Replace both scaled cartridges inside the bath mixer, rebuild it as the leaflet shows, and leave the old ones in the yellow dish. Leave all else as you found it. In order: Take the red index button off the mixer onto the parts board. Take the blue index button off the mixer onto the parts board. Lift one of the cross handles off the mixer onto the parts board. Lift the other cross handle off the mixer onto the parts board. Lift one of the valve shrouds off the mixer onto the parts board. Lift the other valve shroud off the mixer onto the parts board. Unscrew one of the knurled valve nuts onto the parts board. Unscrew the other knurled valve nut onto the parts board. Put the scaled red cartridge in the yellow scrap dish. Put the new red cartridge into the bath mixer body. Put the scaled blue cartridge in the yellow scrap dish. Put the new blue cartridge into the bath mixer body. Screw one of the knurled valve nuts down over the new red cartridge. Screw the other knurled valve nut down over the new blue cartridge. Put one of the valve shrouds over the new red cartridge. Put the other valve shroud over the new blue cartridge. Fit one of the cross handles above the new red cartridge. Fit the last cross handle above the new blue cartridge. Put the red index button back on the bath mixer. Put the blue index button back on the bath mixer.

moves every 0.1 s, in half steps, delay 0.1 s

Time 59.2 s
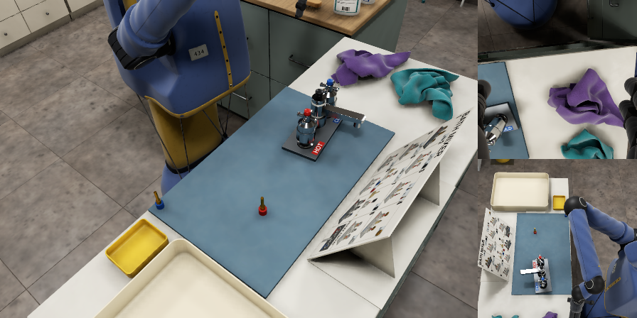C548 R551659560499600500575500566152t500408677i515590678m485590678e483574473

R500498502
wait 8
R496496498t500501500i500499500m500499500
R484486479t500509500i500491500m500491500e459472494
R472474458t500512500i500488500m500488500e417444492
R458462438t500511499i500489499m500489499e383428491
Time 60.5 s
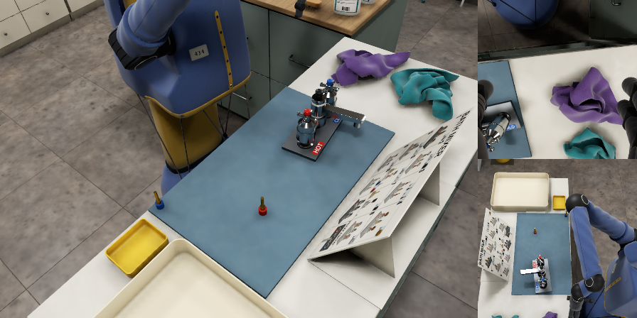C548 R549658556499600500575501566148t500414677i515584679m485584679e479571473

R451456424t500508499i500490499m500490499e363424495
R448452419t500507500i500489500m500489500e369438490
R450452418t500506500i500488500m500488500e388462480
R454452418t500506500i500488500m500488500e389464492
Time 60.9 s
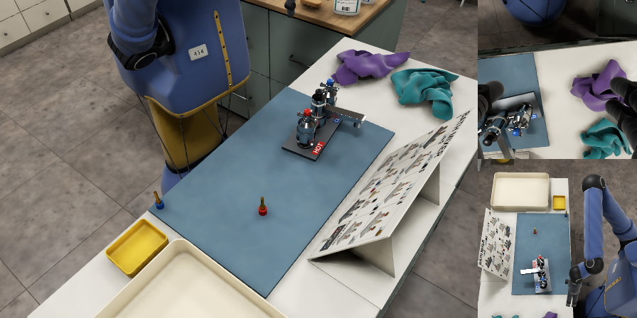C548 R539648540500600500575500566122t500425677i515570678m485570678e452556471

R452454418t500507500i500488500m500488500e393468498
R448452421t500508500i500488500m500488500e405478493
R450452420t500508500i500488500m500488500e415488490
R452452418t500509500i500488498m500488498e419488496
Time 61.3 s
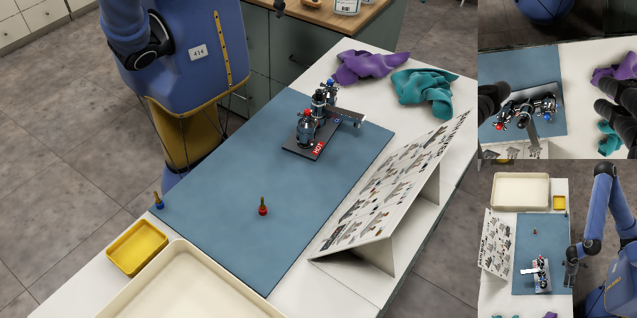C548 R528638521500600501575500566099t500434677i515556678m485556678e429550468

R452454420t500509500i500488493m500488493e422488503
R452454420t500510500i500488488m500488488e427488509
R452452420t500510500i500487485m500487485e431488515
R452452422t500510499i500489489m500489489e436486520
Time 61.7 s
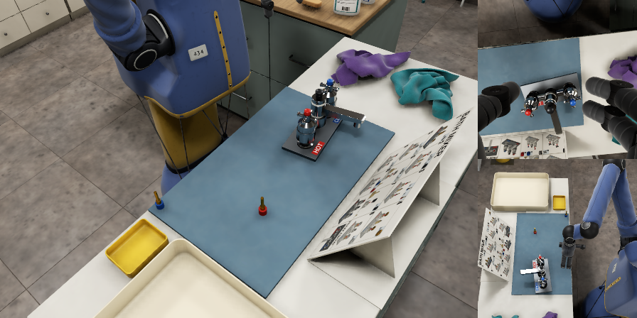C548 R518628502500600501575499566072t500445677i515539669m485539669e411548467

R453456424t500512491i500490494m500490494e435480540
R455456424t500512486i500491498m500491498e435472560
R455454424t500511484i500494499m500494499e442472572
R457458430t500510490e458476564
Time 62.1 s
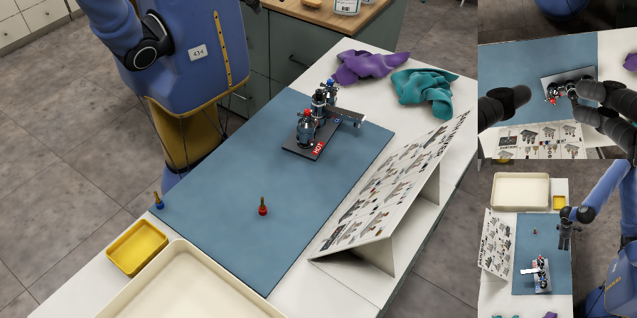C548 R508618484500600502575499566044t500461666i515527660m485527660e396544473

R462462435t500508495e474484545
R471470448t500507499e488492523
R480478464t500506500e497498508
R490488483t500496502i500499500m500499500e502500504
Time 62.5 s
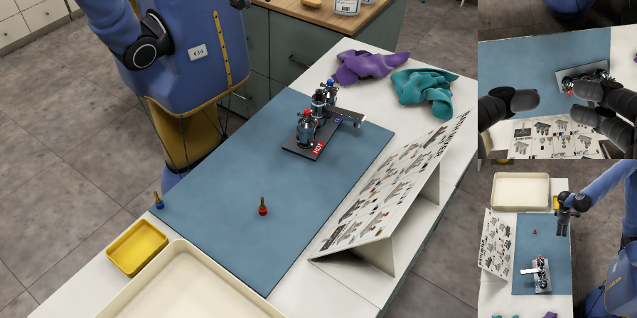C548 R500611471501600501575499566032t500471659i515525660m485525660e388541482

Rt500503500e504498504
hold
R502498504498500500500
hold
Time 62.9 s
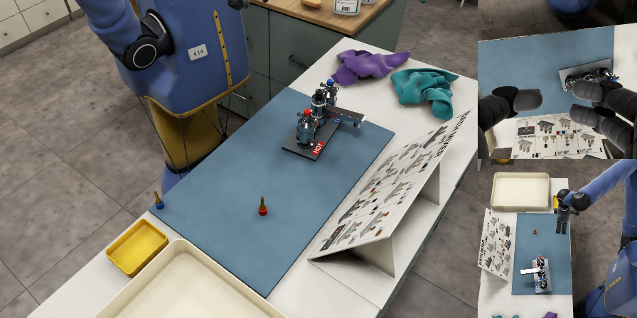C548 R500610469500600500576500565028t500473659i515524660m485524660e388541482

hold
R506508501500488500500
R514520499500474500500e504502498
R520528496498466500500e506502497
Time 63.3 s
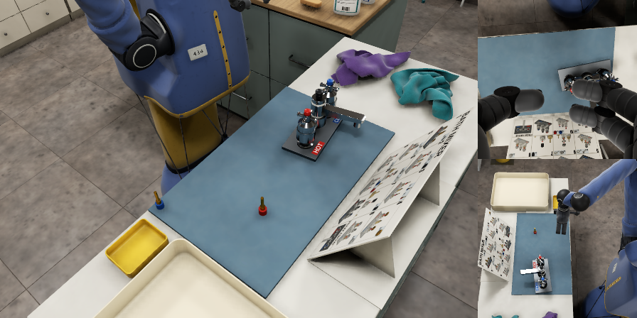C548 R500612468500600500571500570027t500474659i515524660m485524660e388541482

R520528498498464500500e507506485
R520530496500464498500e506508477
R520530494500466498500
R518528496500466498500
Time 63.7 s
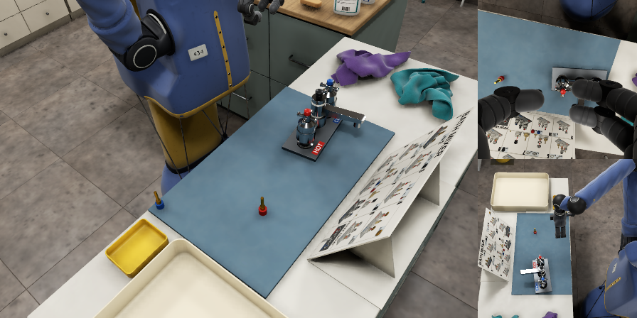C548 R505620467500600500547500588027t500474659i515524660m485524660e391542480

R520528498500464498500
R520528496500464500500
R520528496500464500500e513512473
R520528496500464498500e511514467
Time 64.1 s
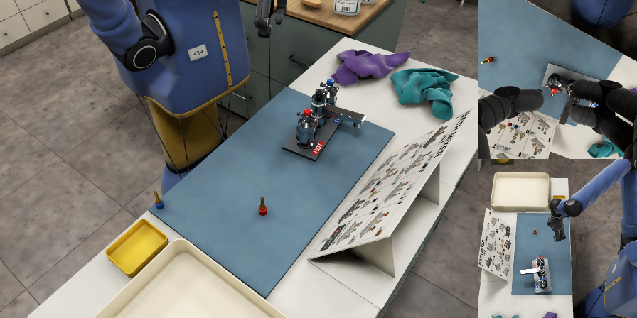C548 R510627465499600500521500598027t500474659i515524660m485524660e395544475

R518530494500466498500e512518461
R518528496498466498500e516522452
R520528496498464498500e518520458
R520528496500464500500e518512476
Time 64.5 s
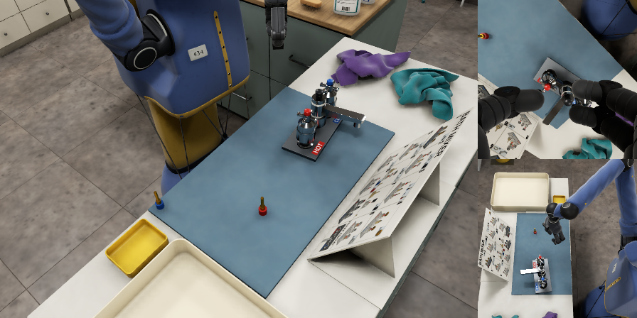C548 R513633464500600500498500600027t500474659i515524660m485524660e397547469

R520528498500464500500
R520528498500466500500e518514474
R518528496500466498500e518522458
R518530494500464498500e517522462
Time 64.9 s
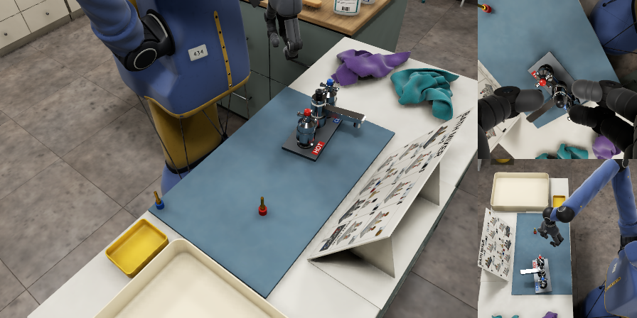C548 R517639462500600500471500596027t500474659i515524660m485524660e402549465

R518530494500464500500
R520528498498464500500
R522528498498466498500e520516474
R520528496500466498500e520526458
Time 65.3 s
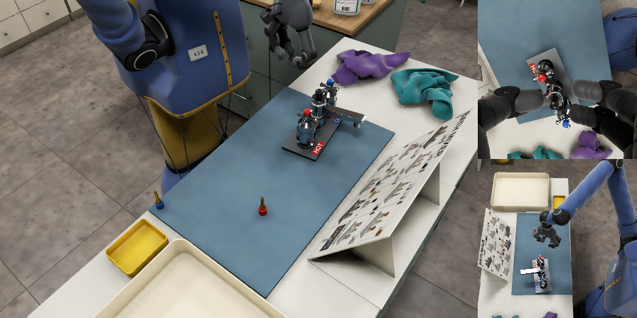C548 R522646461500600500446500584027t500474659i515524660m485524660e407551461

R517530492500464500500e521524464
R518530494500464500500e520514480
R520528498500466500500e519508490
R518526498498468498500
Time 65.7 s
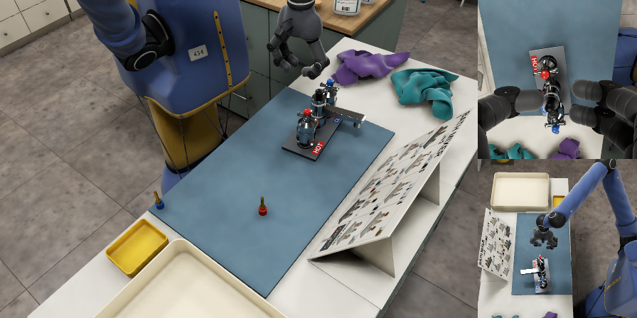C548 R526654459500600501424499564027t500474659i515524660m485524660e413555455

R516524497498468498500
R510514499500480500500
R504504502
hold
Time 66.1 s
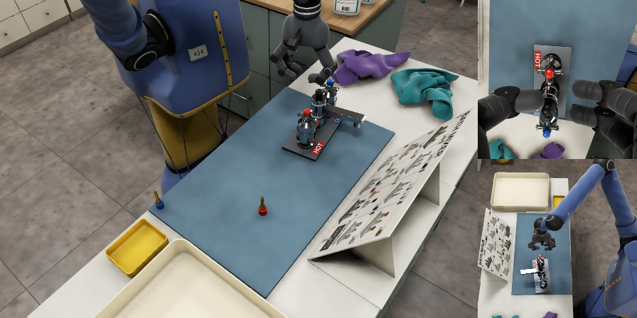C548 R529658458500600500415500552027t500474659i515524660m485524660e415556454

R500498504500500498500
hold
R500498502
hold
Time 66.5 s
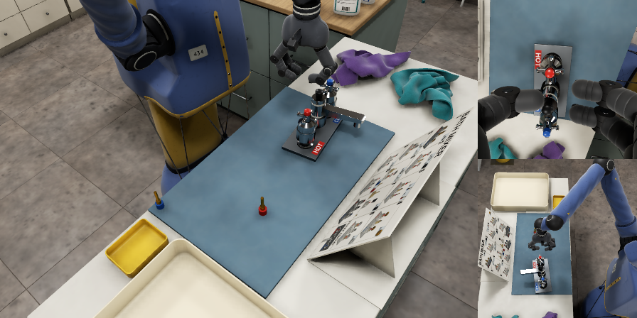C548 R529658458501600500415500552027t500474659i515524660m485524660e415556453

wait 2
Re504494496
hold
Re505492489
Re505492485
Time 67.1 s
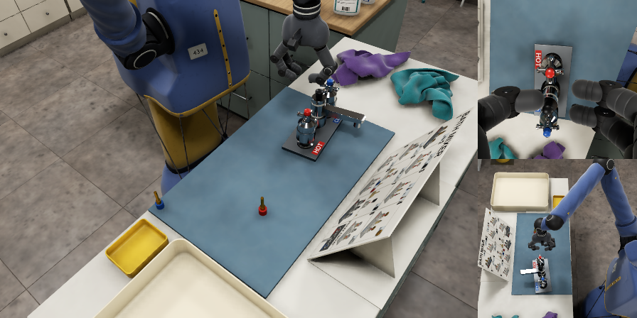C548 R529658458500600500415500552027t500474659i515524660m485524660e415555453

R500498502e505490485
Re505492485
R500498504e505490485
Re507488485
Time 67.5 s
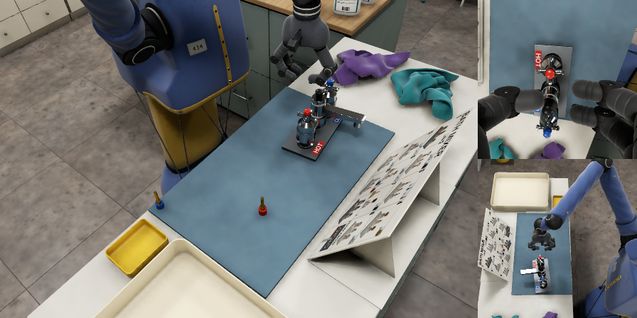C548 R529658458500600500415500552027t500474659i515524660m485524660e416553451

Re506488483
Re506486481
Re508484481
Re508482481
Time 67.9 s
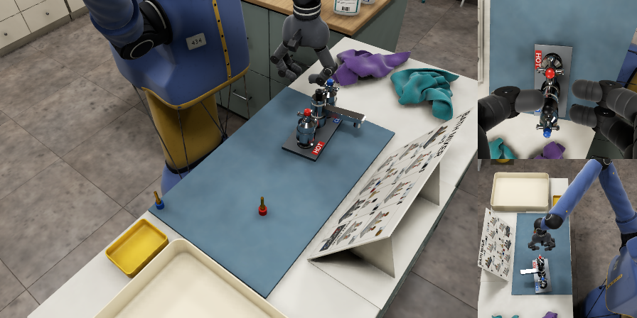C548 R529658458500600500415500552027t500474659i515524660m485524660e417549448

Re508482481
Re510482481
Re510482481
Re510480479
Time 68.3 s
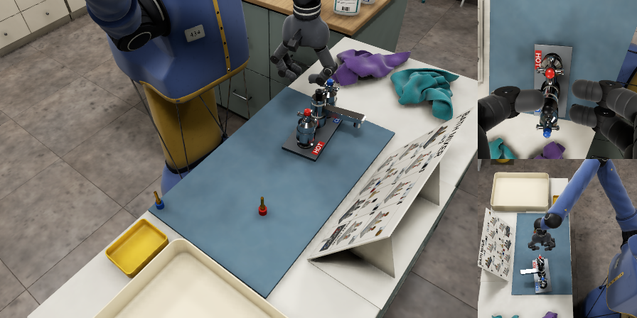C548 R529658458500600500415500552027t500474659i515524660m485524660e419545445

R500500504e512480479
Re512480479
Re512480479
Re512480479
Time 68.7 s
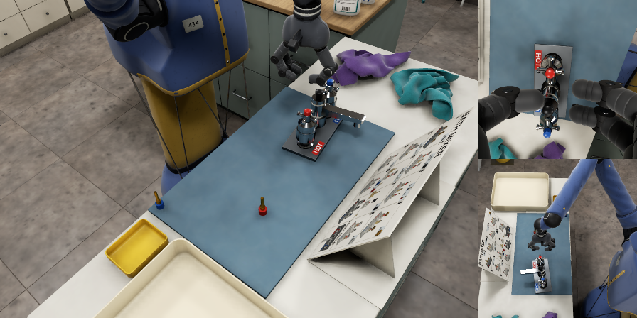C548 R529658458500600500415500552027t500474659i515524660m485524660e421540441

Re512480479
Re514480481
Re514480481
Re514480481
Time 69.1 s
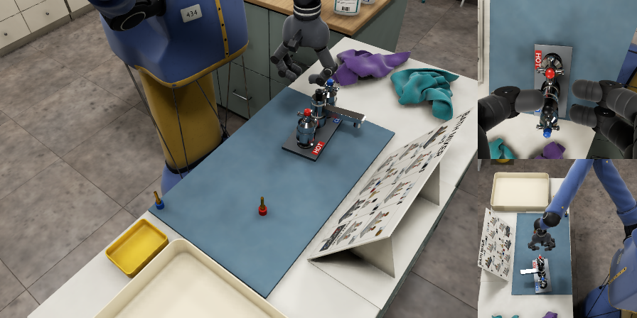C548 R529658458500600500415500552027t500474659i515524660m485524660e424534438

Re514480481
Re516482480
Re514482481
Re514482483
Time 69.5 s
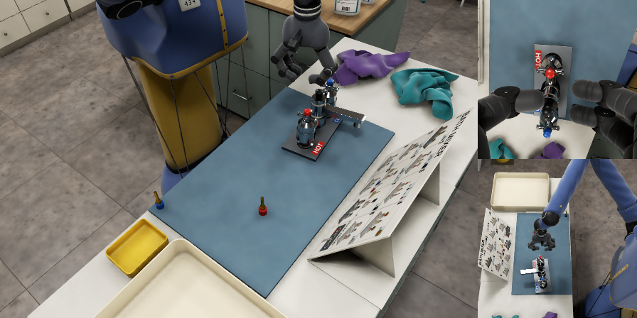C548 R529658458500600500415500552027t500474659i515524660m485524660e427529434

Re514482483
Re516482482
Re516482482
Re516482482
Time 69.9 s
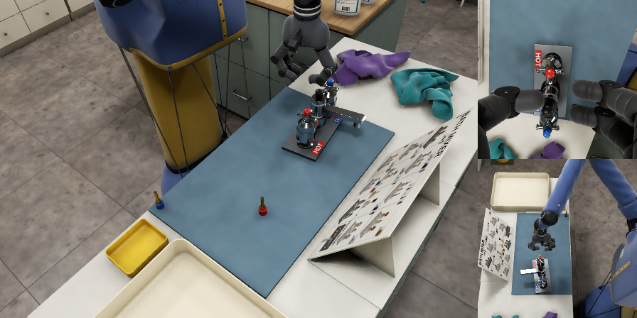C548 R529658458500600501414500552027t500474659i515524660m485524660e431524431

Re516482482
Re518482482
Re518484482
Re519484484
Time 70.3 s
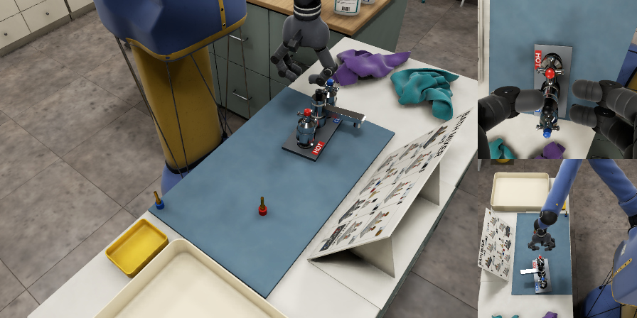C548 R529658458500600500415500552027t500474659i515524660m485524660e435519428

Re517484484
Re517484484
Re519486484
Re519486484
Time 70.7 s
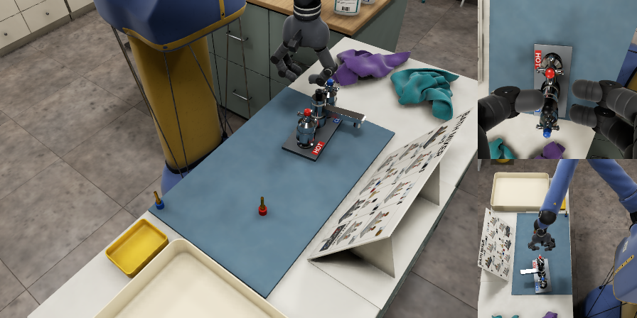C548 R529658458500600501415500552027t500474659i515524660m485524660e439515426

Re519486486
R500496504e517486486
R498496504e517488486
Re515490489
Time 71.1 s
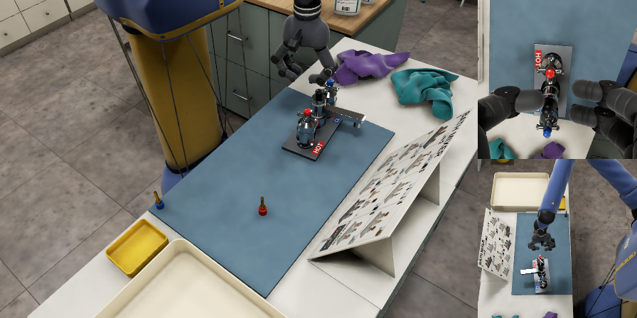C548 R529658458500600501414500552027t500474659i515524660m485524660e443511423

Re513490491
Re511494491
Re511496489
Re511496491
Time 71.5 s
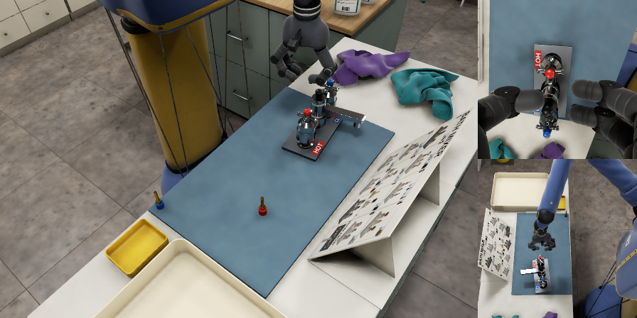C548 R529658458500600501414500552027t500474659i515524660m485524660e446508421

Re509496493
Re507498493
Re507498493
hold
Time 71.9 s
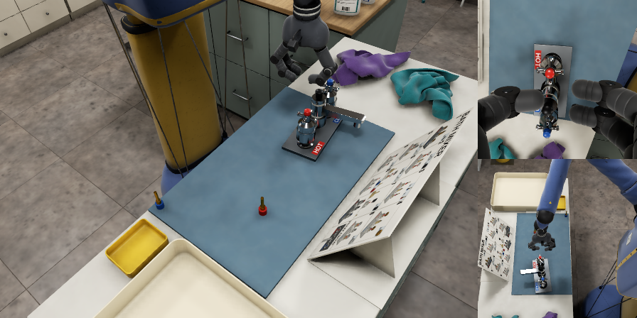C548 R529658458501600501414500552027t500474659i515524660m485524660e448506420

Re505500493
hold
hold
Re504502496
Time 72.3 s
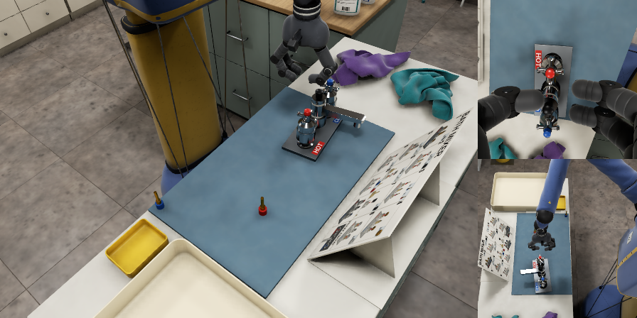C548 R529658458501600501415500552027t500474659i515524660m485524660e450505419

R500494504
hold
hold
hold
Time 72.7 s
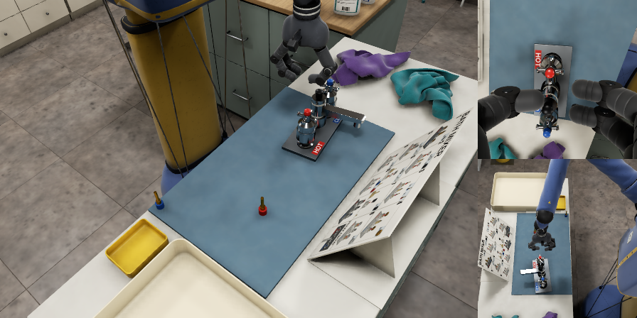C548 R529658458501600501414500552027t500474659i515524660m485524660e450504419

R506524501498500502500e506552473
R512552499e517580464
R516570497e530576475
R516566498
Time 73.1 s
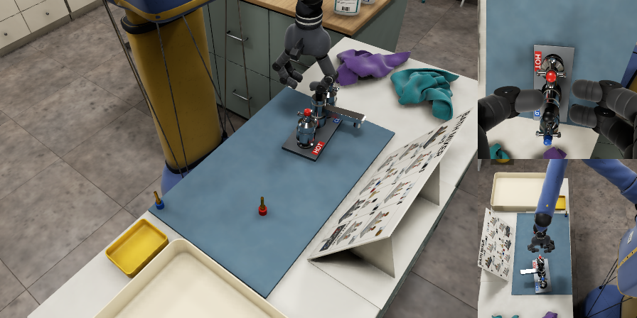C548 R530666457500600500414500552027t500474659i515524660m485524660e452513416

R512554503e523562484
R508536503498500500500e506564477
R502518502e498544482
hold
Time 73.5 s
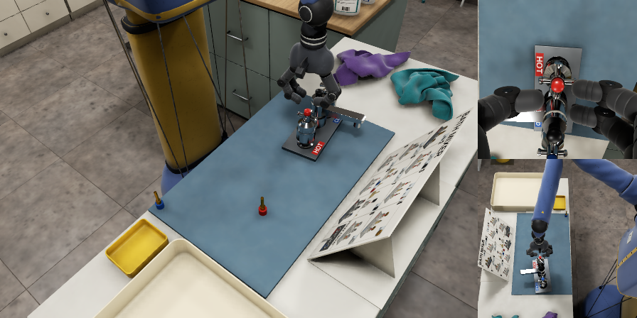C548 R533677457499600500414499552027t500474659i515524660m485524660e457527411

hold
hold
hold
hold
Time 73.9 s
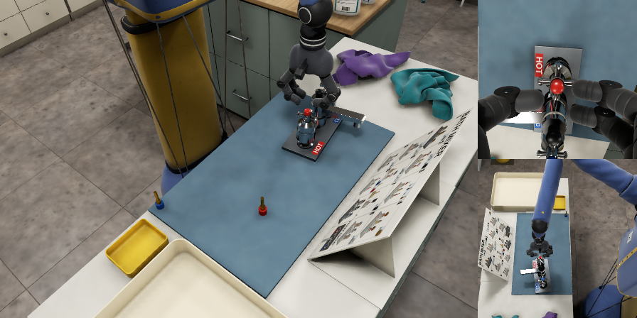C548 R533677457499600500414500552027t500474659i515524660m485524660e457527411

R502496504
R502494504
hold
hold
hold
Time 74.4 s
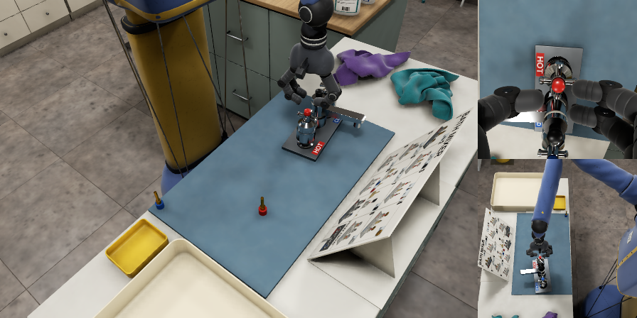C548 R533676457499600500414500552027t500474659i515524660m485524660e457527412

R500500504
R500506504
R500508504
R500508504
R500508504
